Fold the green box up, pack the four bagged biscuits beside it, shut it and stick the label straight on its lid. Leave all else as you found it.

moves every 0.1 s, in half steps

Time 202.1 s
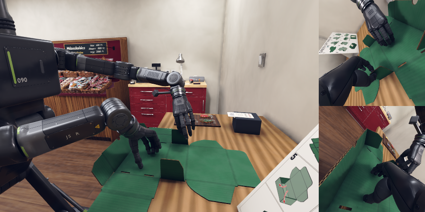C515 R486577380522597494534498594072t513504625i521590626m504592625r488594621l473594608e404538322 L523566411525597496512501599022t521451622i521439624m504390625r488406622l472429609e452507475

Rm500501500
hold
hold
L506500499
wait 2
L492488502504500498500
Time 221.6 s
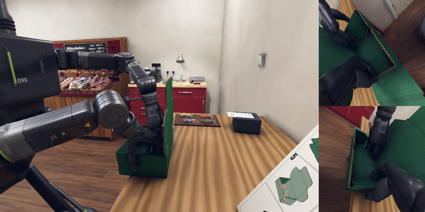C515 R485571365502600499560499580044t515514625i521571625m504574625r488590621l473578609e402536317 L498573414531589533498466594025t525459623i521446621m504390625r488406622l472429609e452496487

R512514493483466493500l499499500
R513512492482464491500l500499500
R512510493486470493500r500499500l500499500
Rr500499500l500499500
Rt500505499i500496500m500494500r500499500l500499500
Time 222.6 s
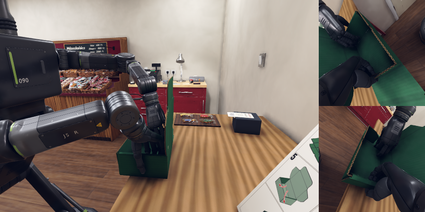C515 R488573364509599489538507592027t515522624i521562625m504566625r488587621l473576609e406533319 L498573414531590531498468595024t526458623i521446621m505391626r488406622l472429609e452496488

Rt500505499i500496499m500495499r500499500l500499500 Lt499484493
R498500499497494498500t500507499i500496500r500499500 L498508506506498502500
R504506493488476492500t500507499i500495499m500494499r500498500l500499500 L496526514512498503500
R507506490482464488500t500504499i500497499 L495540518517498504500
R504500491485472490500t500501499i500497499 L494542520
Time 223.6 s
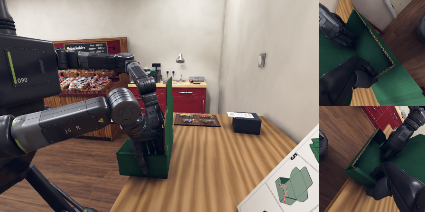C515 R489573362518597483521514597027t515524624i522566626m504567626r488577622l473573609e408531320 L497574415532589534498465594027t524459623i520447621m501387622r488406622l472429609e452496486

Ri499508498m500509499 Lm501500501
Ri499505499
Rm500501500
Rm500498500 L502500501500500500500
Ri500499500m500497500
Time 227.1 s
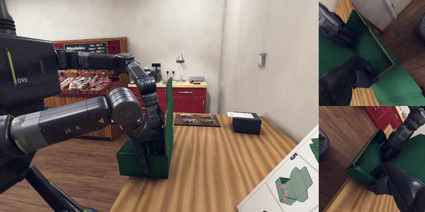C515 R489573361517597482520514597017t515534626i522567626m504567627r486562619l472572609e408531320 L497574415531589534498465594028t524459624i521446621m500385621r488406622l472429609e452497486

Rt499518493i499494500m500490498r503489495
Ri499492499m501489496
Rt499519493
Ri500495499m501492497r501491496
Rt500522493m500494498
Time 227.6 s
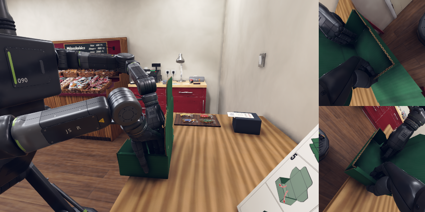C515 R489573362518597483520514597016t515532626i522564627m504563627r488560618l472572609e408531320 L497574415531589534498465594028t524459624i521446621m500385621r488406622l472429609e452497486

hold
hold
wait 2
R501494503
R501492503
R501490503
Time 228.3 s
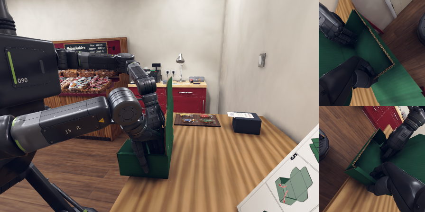C515 R489572362518597483520514597016t515533626i522564627m504563627r487560618l472572609e408531320 L497574415531589534498465594028t524459624i521446621m500385621r488406622l472429609e452497486

hold
hold
hold
Rt499516495i499495499m500494499r500492499
Rt501523492i499487496m501488495r501489495
Ri499488496
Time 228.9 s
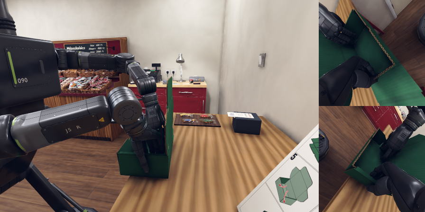C515 R489572362518597483520513597015t515532626i522562626m504562627r487559619l472572609e408531320 L497574415531589534498465594028t524459624i521446621m500385621r488406622l472429609e452497487

R501494503t501524491
Ri499494498m500493497r501492496
Rm500495497
Ri500497499m500496498r501493496
hold
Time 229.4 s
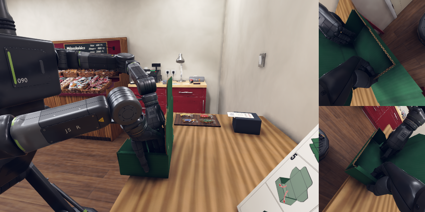C515 R489572361518597483520514597007t515535625i521557625m504557624r488556617l472572609e408531320 L497574415531589534498465594028t525459624i521446621m500386621r488406622l472429609e452497487

hold
R499496504503498485500t500507498i499500500m500501500r500509505l500494500 L495528518t502488495i500505498
R498500503504496472500t501511497i499498499m500499500l500489500 L495522518
R496504502507494464500t501515495i499496498r500506504l500484500 L493516517
R496508502507492464500m500497499 L493512514
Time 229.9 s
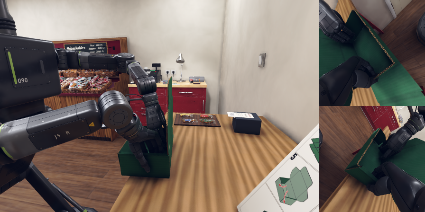C515 R490572361532594486519508598007t515536625i521557625m504558625r488563621l472562609e402534316 L497574415531588535497464593028t524459623i521446621m499385621r488406622l472429609e452496487

R496510499507492464500 L494510513m501501501
R497512498507492464500t501513496i500495499m500496498l501499500 Li500504499
R497514498505492463500r500499500l501498500
R498516496506494466500 L497512508
R498522496503496478500
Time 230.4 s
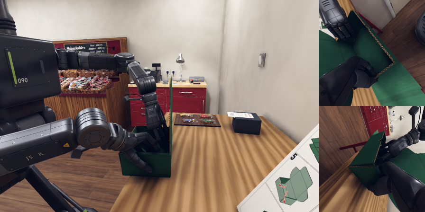C515 R490573361558581494514498599006t514536625i521557625m504558625r488562621l472558610e390541311 L497573416530588537497462593029t525459623i521445622m498384621r488406622l472429609e452496486

R499528497
R499534497t503512496r500499500l502496499
R499538497
R497540498
R497540498
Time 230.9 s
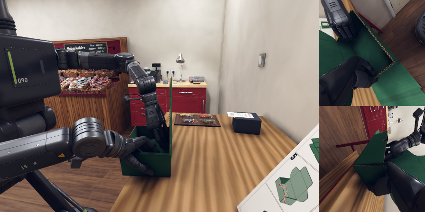C515 R491576361564576495512496599006t513536624i521557625m504558625r488561621l471558610e388543312 L497573416530588537497462592029t525459623i521445622m498384621r488406622l472429609e452496486

R498542496t503514496m500498500
hold
hold
hold
R498532496 L499510504
R498526496 L499506504
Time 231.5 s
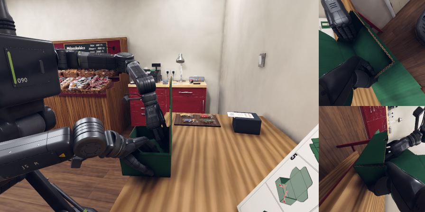C515 R491576361563577495513496599007t512536624i521557625m504559625r488561621l471558610e389543312 L497573416530588537497462592029t525459623i521445622m498384621r488406622l472429609e452496486

R498520496 L499504504
R498514496 L499502504
R498510496 L499502504
L499502504t501488495
R498518496 Lt500488495
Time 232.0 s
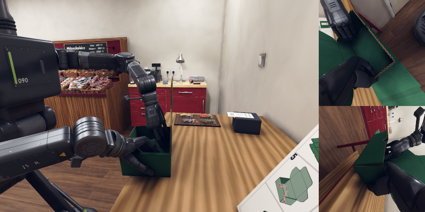C515 R491576361563577495512496599007t512536625i521557625m504559625r488561621l472558610e389543312 L497573416529588538497461592029t525458623i521445622m499384621r488406622l472429609e452496486

R497528498
R497536498 Li500503499
R496542495 Lm501501500
R496548495
R496554495
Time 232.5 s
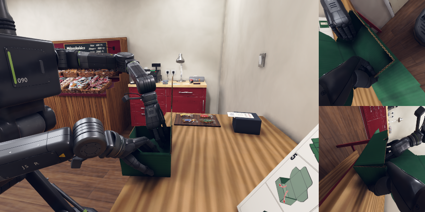C515 R491576361564577495513496599006t511536625i521557625m504559625r488561621l471558610e389543312 L496573417529587539497460592028t525458623i521444622m499384621r488406622l472429609e452496486

R496554495
hold
R497554493
hold
hold
R497544493t506521492i499492497m500495498r500498500
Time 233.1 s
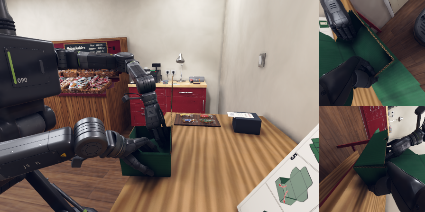C515 R491577362562578495513496599007t511536625i521557625m504558625r488561621l471558610e389543313 L496573417529587539497460592028t525458623i521444622m499385621r488406622l472429609e453496485

R497538493t508531486i499487494m501493496r500497499
R497528493t508532485i499486494m501492496r500497499
R497520493r500497499
hold
R498518496l501495499
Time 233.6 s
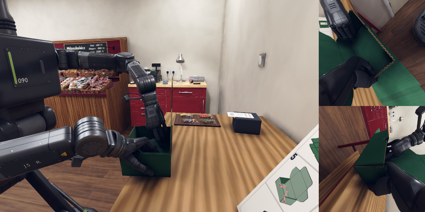C515 R491577361562578494513497599004t511538624i521556624m505557625r488559621l472558610e389543312 L496573417529587539497460592028t525458623i521444622m499385621r488406622l472429609e452496486

hold
hold
R496520495
R496526495l501497499
R496532495
R496540495
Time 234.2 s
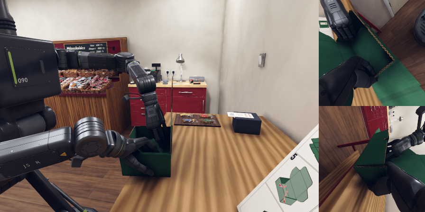C515 R491577361562578494514497599004t511538624i521555624m505557625r488559621l471559610e389543312 L496573417529587539497460592028t525458623i521444622m499385621r488406622l472429609e453496486

R496546495
R496552495
R496552495
hold
hold
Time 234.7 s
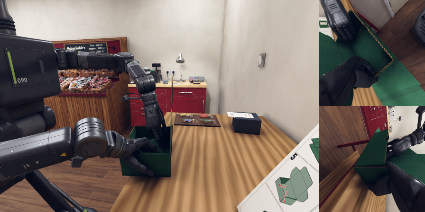C515 R491577361562578494514496599003t510538624i521555624m505557624r488559621l471559610e389543313 L496573417529587539497460592028t525458623i521444622m499385621r488406622l472429609e453496485

R499534497501494498500t504516495i500494498m500497499r500499500l501498499 L506500499t500494498i500501500
R503518499501490498500t501500500i501500500m500500501r500500501l501500500 L506498499t499500500i500501500m500500501
R508502503501488496500t500499500i500501500m500501500r500501500l500501500 L506494499t500501500i500499500m500499500r500499500l500499500
R509484504501488498500t500499500i500502500m500502500r500502500l500503500 L503492499t500502500i500498500m500500499r500498500l500498500
R507456504503492509500t500500499i499503500m500503499r500503499l500503500 L503492499t500502500i500497500m500500499r500497500l500497500
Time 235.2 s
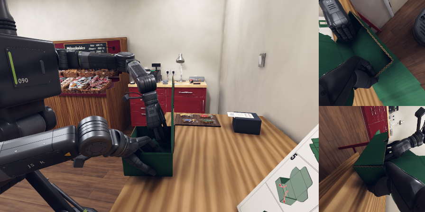C515 R492575362561579498508497600009t510534625i521557624m505559625r487560621l472560610e391542313 L497572417529587540497459591032t525460624i521442622m499385621r488405622l472428609e453495486

R499430504505498522500t500499499i500503500m500504500r500504500l500504500 L498490499t500502500i500497500r500496500l500496500
R494418501502504530500t502491499i500509500m500509500r500509500l500510499 L496482502t496515501i500484502m502503502r500492500l501491500
R493420500502506533500t503486500i500515501m500514501r500512501l501510499 L496474507t494527501i500475503m503506503r500490500l500483500e499482504
R496432509501506532500t503483501i500519501m500517501r500516501l500515499 L498466511493496500500t493534501i500471503m504507504l500482498e498480518
R500448529500508529500t502483501i500519501m500518501r500517500l500518500 L499460509486490503500t494531500i500478502l500484496
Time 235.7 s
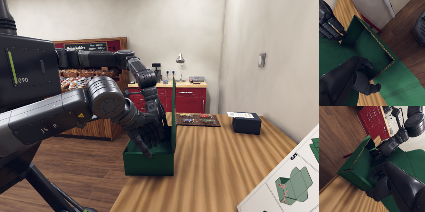C515 R491559362542591498511497599036t513521624i521572625m504573625r487573622l472573609e401532313 L497568417529588539496460592066t520485625i521417625m502390623r488394622l472410609e452492487

R500474558498508525500t502483500i500519500m500518500r500519500l500519499 L499452509477482506500t496526498i500482500m502503501l500487494
R500488577497510522500t501484500i500516500m500516500r500517500l500516497 L500442507470476506500t497517498i500487499m501502501l500489495
R497504580497510522500i500509500m500509500r500510500 L498442511468472505500i500490498
R497514565498510518500r500503500 L490454515466470504500
R496542538498506511500l501500500 L472474532467464500500i500497499
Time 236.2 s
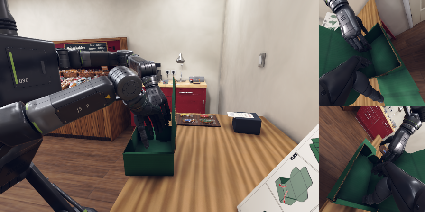C515 R491557378523597494519501598078t515501625i521594626m504593626r487595622l472595607e412528323 L496556419519596521479483596096t515512623i521396624m504393625r488393622l472396602e449490500

R498568511l500500501 L452494547468458493500
R497588498 L436506556469454492500
R498588496 L432508556468454491500
R498568499 L433510554469454492500
R498548499 L436510553469454492500
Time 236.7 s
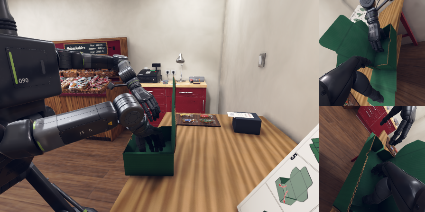C515 R491577380522597493520502598078t515500625i521593626m504593626r487594622l473593608e409535326 L481557432522598501441513580096t515512623i522394624m504394625r488393622l472396602e435496523

R498536499 L436506556468454491500
R498538496 L438504557468454491500
R499540494 L440514551469454492500e431528550
R499538494 L442530543471452493500
Rt501500500 L446556531474452492500
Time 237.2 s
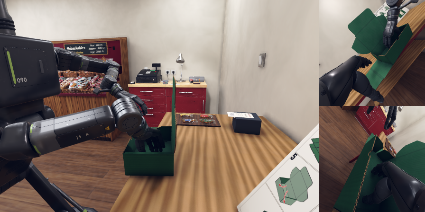C515 R490578380524597497520498598078t514500625i520592626m504593626r487594622l473593608e408537327 L466560444531594487420533549096t515512623i522394624m504394625r488393622l472396602e417505538

R501536496i502502500 L445576521474450492500
L441580516476450493500
Ri502503500 L440578518476450493500
Rt501501500 L460584514479458491500e489584466
R499536494t501502500i502504500 L486592507486464488500e494582458
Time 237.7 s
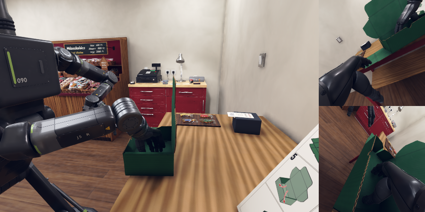C515 R491578380524597497520498598078t515499624i520592625m504593626r487594622l473593608e408537327 L452581449545588483411546502096t515512623i521394624m504394625r488393622l472396602e412524534

L512598501490472486500e499578451
Ri503504500 L521596497494476487500e497570450
Rt501502500 L517566497
Ri503504500 L508526498499494497500
Ri502504500
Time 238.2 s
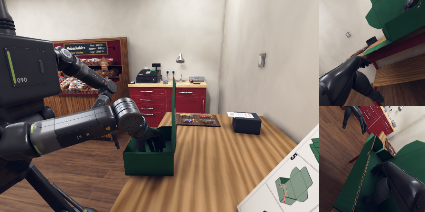C515 R491578380524597497520498598078t515500624i521593625m504593626r487594622l472593608e408537327 L455596449554583487416553488096t515512623i521394624m504394625r488393622l472396602e411538525

hold
Ri502504500
Ri502505500 L506500499
hold
Rt501502501
hold
L512502501
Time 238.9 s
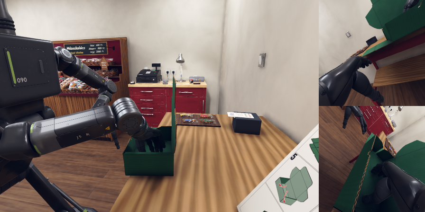C515 R491578380524597497520498598077t515501625i521593625m504593626r487594622l472593608e408537327 L455596449554583487416552488096t515512623i521394624m504394625r488393622l472396602e411538525

L534504499500498500500
Rt501501500 L559504498
L567500496500496500500
L555490496
L528466497e515484503
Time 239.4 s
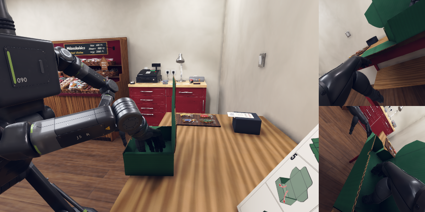C515 R491578380523597497520498598078t515501624i521593625m504593626r487594622l472593608e408537327 L467595448554583488416553487096t515512623i521394624m504394626r488393622l472396602e414537523

L504444501e511474517
L500426500497506501500e506462528
L502416497497510501500e502456533
Ri502506499 L505414489497514501500e503456528
L504416476498516499500e508464517
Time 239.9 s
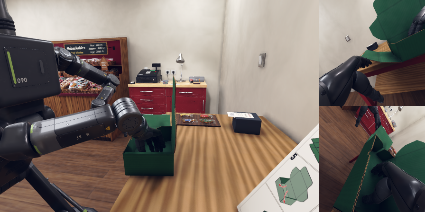C515 R491578380524597497520498598078t515501624i521593625m504593626r487594622l472593608e408537327 L466576447553583483415553492096t515512623i521395624m504394626r488393622l472396602e416529529

Rt500501500 L504426462502514497500i500499500e519482496
L504434447508508496500e533502472
Ri502506500 L504444433512500496500i500498500e548526438
L501454422519494496500e560542406
L500470413527484496500e566556368
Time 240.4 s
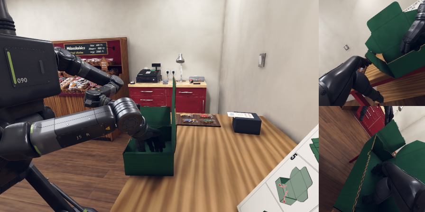C515 R491578380524597497520498598078t515501624i521593625m504593626r487594622l472593608e408537327 L466562433556582490417556499096t515512623i521395625m504394625r488393622l472396602e425530519

Rt500500501 L501480419528480494500e557550360
L503490449518486498500i501497499e533530407
L502498482
Rt500498500i502505500r500501500
Rt500502500i501499500m500499499r500499500
